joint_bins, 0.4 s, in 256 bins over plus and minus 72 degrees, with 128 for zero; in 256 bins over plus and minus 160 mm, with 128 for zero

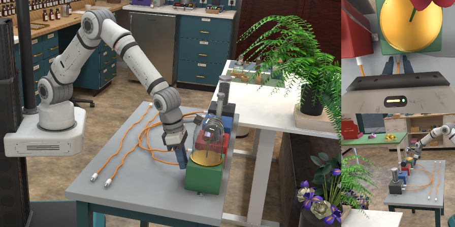R joints 47 37 90 13 39 -36, 525 -452 48, 29 -10 -95, -34 -94 -1, 25. Torso joints 362. Camera 290 -1605 687, 14 92 -37, 99 -13 6

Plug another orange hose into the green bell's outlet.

130 119 134 125 130 135 59 128
